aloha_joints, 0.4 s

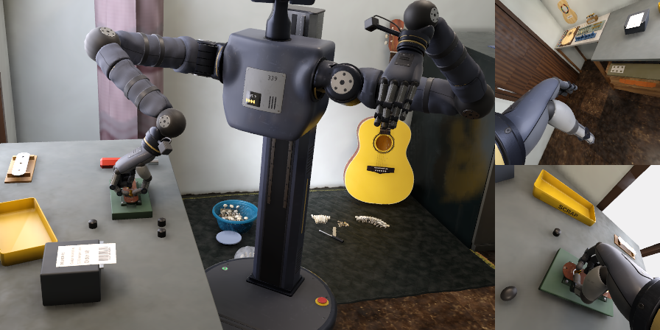R joints 105 29 -122 113 67 -89 139, 504 -178 36, 0 0 -100, 59 -80 0, 1, tips 17 34 106, 19 57 108, 6 43 71, -10 40 62, -21 39 57. L joints 20 92 28 117 97 -99 29, 374 411 346, 0 0 -100, -100 0 0, 96, tips 15 12 123, 21 -106 124, 4 -106 125, -13 -107 122, -28 -104 102. Torso joints 587. Camera 1607 669 740, -83 -39 -40, -45 89 6
[0.358, 1.602, 0.488, 2.050, 1.691, -1.734, 0.501, 1.00, 0.015, 0.012, 0.123, 0.021, -0.106, 0.124, 0.004, -0.106, 0.125, -0.013, -0.107, 0.122, -0.028, -0.104, 0.102, 1.831, 0.510, -2.130, 1.969, 1.171, -1.560, 2.431, 0.01, 0.017, 0.034, 0.106, 0.019, 0.057, 0.108, 0.006, 0.043, 0.071, -0.010, 0.040, 0.062, -0.021, 0.039, 0.057, 0.587]

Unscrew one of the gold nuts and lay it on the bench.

[0.359, 1.602, 0.486, 2.049, 1.691, -1.734, 0.500, 1.00, 0.015, 0.012, 0.123, 0.021, -0.106, 0.124, 0.004, -0.106, 0.125, -0.013, -0.107, 0.122, -0.028, -0.104, 0.102, 1.851, 0.800, -2.172, 2.143, 0.805, -1.094, 1.678, 0.00, 0.018, 0.040, 0.103, 0.020, 0.051, 0.105, 0.006, 0.044, 0.066, -0.010, 0.041, 0.058, -0.020, 0.040, 0.054, 0.587]
